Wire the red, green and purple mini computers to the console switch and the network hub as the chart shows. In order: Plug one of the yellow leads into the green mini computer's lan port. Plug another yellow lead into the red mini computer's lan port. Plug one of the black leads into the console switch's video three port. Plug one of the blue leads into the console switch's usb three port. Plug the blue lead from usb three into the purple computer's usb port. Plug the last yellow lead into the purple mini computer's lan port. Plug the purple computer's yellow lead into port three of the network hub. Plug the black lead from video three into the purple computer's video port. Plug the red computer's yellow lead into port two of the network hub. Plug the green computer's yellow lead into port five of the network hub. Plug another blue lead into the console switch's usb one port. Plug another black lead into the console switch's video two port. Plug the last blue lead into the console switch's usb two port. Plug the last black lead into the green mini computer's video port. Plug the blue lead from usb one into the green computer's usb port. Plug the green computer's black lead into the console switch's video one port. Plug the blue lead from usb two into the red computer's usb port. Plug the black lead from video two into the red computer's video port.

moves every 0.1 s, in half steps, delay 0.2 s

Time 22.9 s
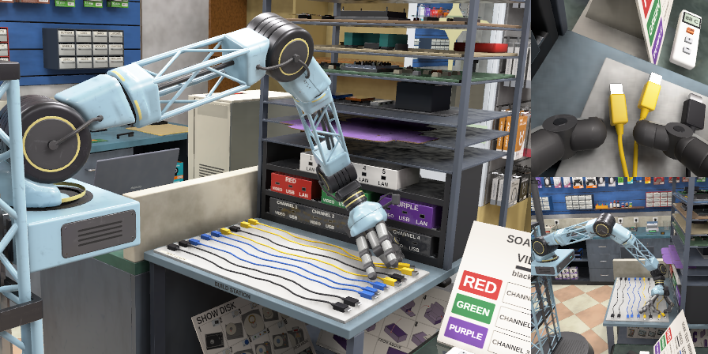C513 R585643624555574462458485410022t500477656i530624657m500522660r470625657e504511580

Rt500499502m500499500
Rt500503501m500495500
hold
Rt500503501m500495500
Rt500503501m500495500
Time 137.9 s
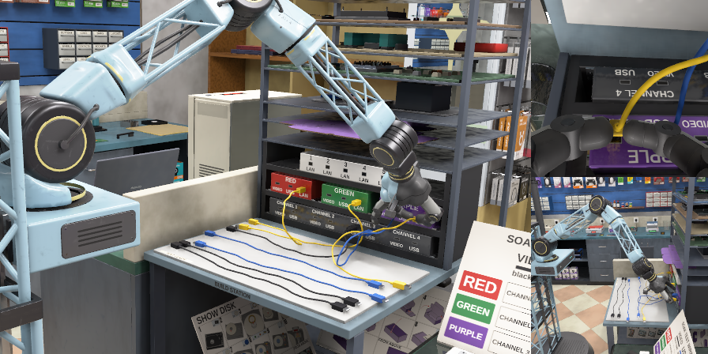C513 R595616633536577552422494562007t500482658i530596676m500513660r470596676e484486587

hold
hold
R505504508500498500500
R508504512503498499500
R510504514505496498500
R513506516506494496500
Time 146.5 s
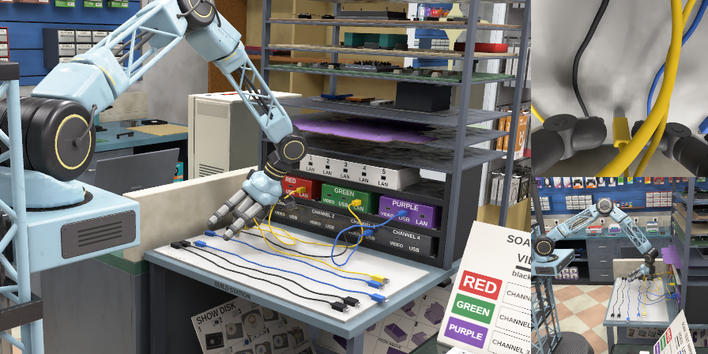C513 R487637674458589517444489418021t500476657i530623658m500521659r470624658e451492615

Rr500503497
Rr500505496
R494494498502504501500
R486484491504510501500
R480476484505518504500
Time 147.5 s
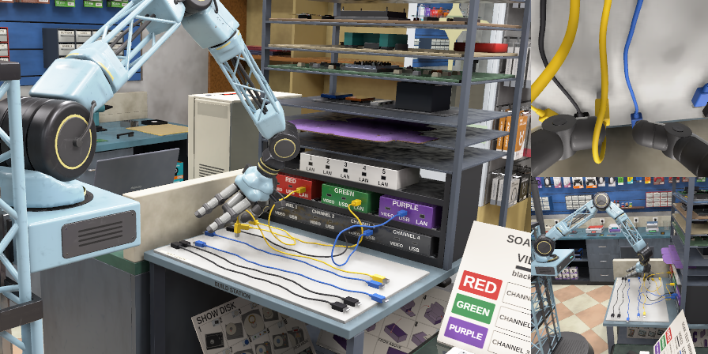C513 R481630670458586530427487433022t500476657i530625657m500521660r470624658e450481608

R484480485502534518500
R486482486502532518500
R490484488499532519500
R494484489499532519500
R491486490499530519500
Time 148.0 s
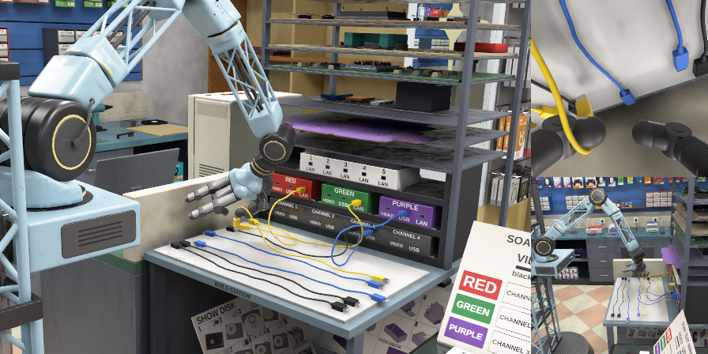C513 R477625666457579544413476458022t500476658i530625657m500521660r470624658e452474602

R493488491499530519500
R497490492498530521500
R497490492498530521500
R498492493498530521500
R498492493498530521500
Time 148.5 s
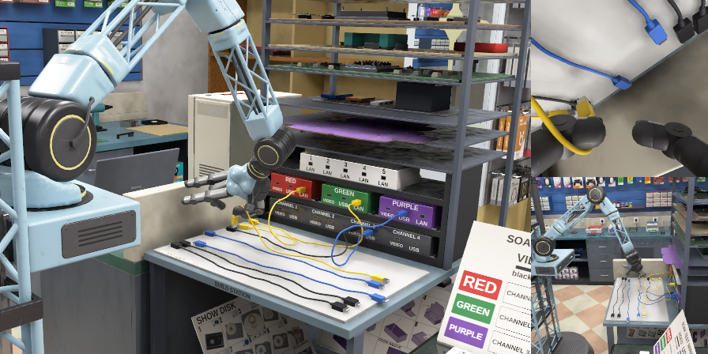C513 R476622664457572555410459484022t500476658i530625657m500521660r470624658e455472598

R498494495498530521500
R497494497498530521500
R499496497498530521500
R501496496498530521500
R501498498498528523500
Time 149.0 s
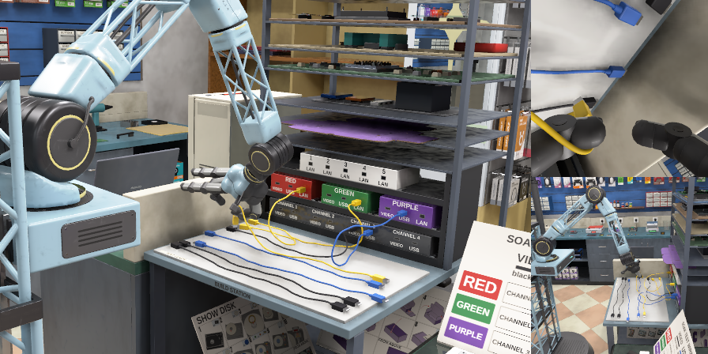C513 R475620663461565565418443509022t500476658i530625657m500521660r470624658e458471595

R503498499498528523500
R503500499498528523500
R502498501498528523500t500501500
R502500501498528523500t500501501
R504500501498528523500
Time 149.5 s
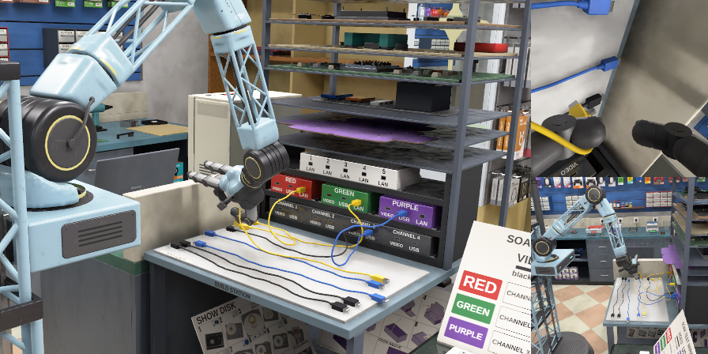C513 R476619664466560573437428530022t500476658i530625657m500521660r470624658e461471593

R504502501497522518500
R500500500
R498500499499504502500
hold
hold
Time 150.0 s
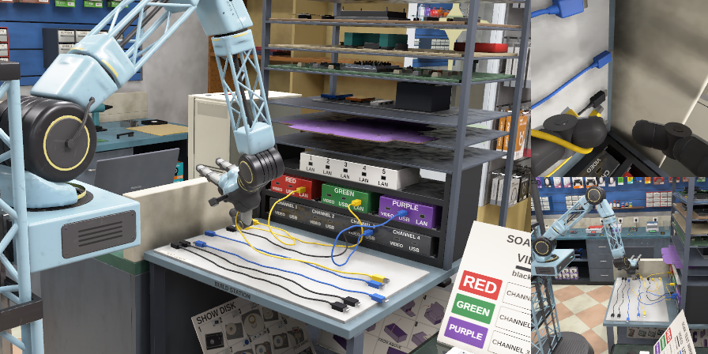C513 R477619664471557577452422540021t500477658i530625657m500521660r470624658e463471592

Rt500499499
hold
R502500501500506506500
R504500501499516515500
R505502504496524522500
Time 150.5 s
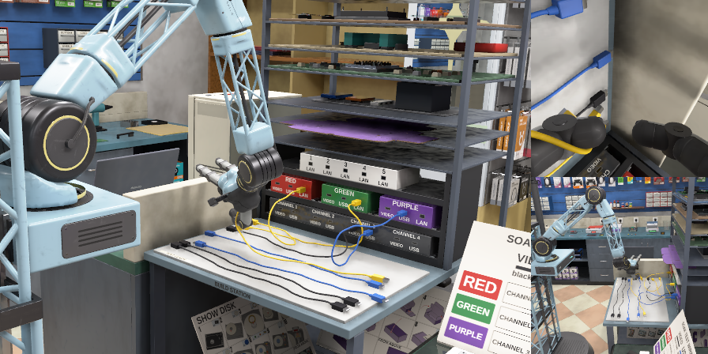C513 R477619664471557577454421541022t500476658i530625657m500521660r470624658e463471592

R503502503495526524500
R502504505495528524500
R504504506495528524500
R504504506495528524500t500501500
R504504506495526524500
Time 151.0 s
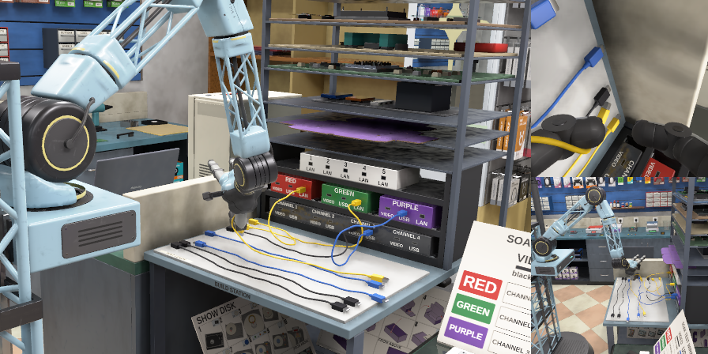C513 R478620665478555581482416552022t500476658i530625657m500521660r470624658e465472591

R506506507494526526500
R505506508493526525500
R505506508493526525500
R505506510493526525500
R505508510493524525500
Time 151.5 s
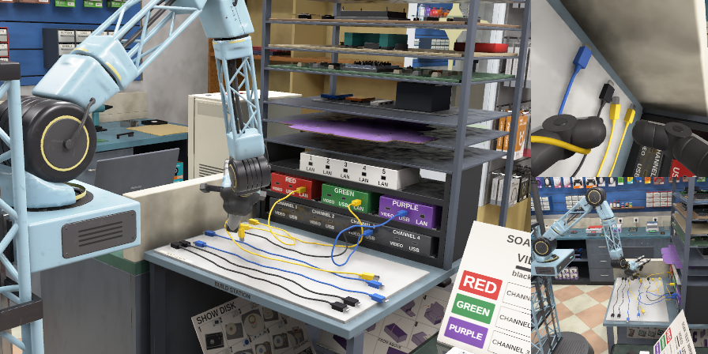C513 R479622667485555582515419557021t500476658i530625657m500521660r470624658e467472590

R505508510493524525500
R505508510491524524500
R504510512490524526500
R506510513490524526500
R505512515490524526500
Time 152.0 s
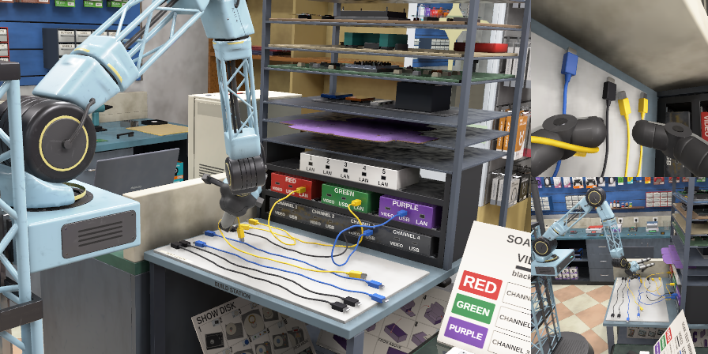C513 R481624670489559580545431556021t500477658i530625657m500521660r470624658e469473589

R505512515488522525500e503502499
R502512516486520527500e505502498
R502512516486520527500
R502514516486520527500
R501516515483518528500
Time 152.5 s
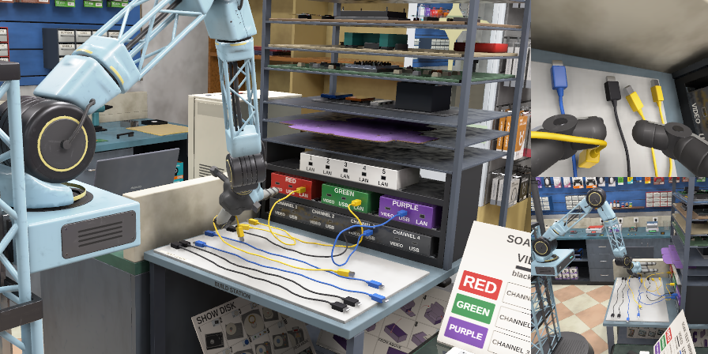C513 R482627674490565575571451551021t500477658i530625657m500521660r470624658e471474588

R500516517484516526500
R501514515484514524500
R499512515485512522500
R499512513487508518500
R499514513489506513500
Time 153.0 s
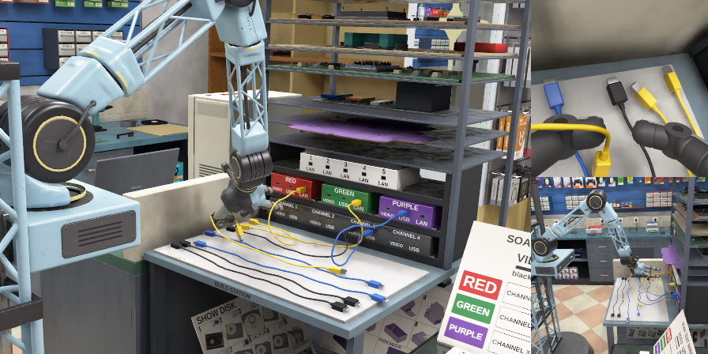C513 R482631678485572568585474546021t500477658i530625657m500521660r470624658e477477585

R498510510493504508500
R498504506
hold
hold
hold
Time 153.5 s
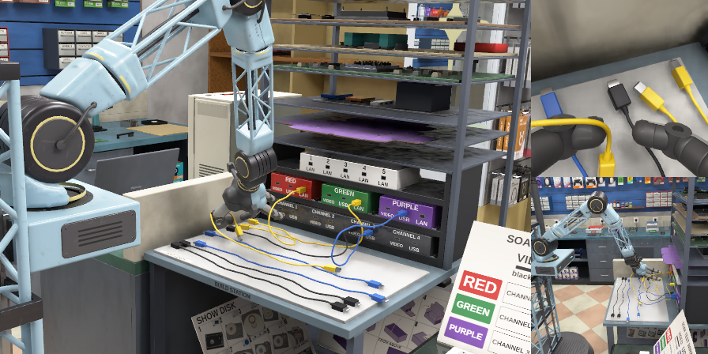C513 R481634680482575564589485543021t500477658i530625657m500521660r470624658e481480584

hold
hold
R495498490491494495500t500496500m500504500
R493498478484488492500t500493500m500507500
R491494473478486490500t500489501m500510500
R493496474476486489500t500490501m500509500
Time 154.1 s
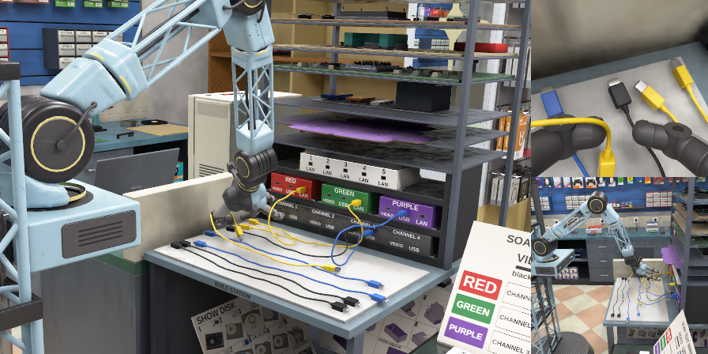C513 R481634679482577561587484546024t500475658i530625657m500523660r470624658e480478584

R490496475477484487500
R490498475477484487500t500497500
R491496473476486489500
R492496476476486489500
R490496475476486489500
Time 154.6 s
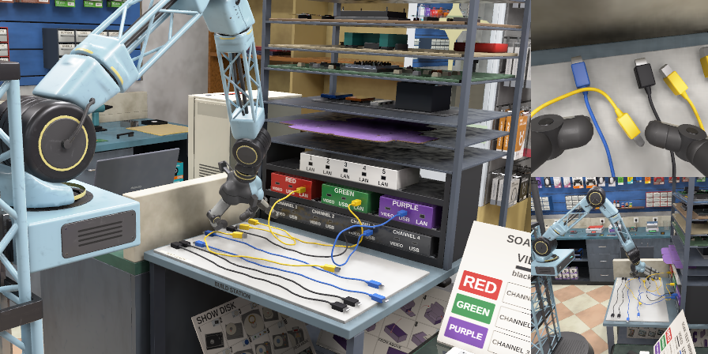C513 R479633672483589543579486560044t500465658i530625657m500533660r470624658e461471593

R491498473477486487500
R491496473477486487500
R490496475477486487500
R490496477476486489500
R492498476475484488500e401516546
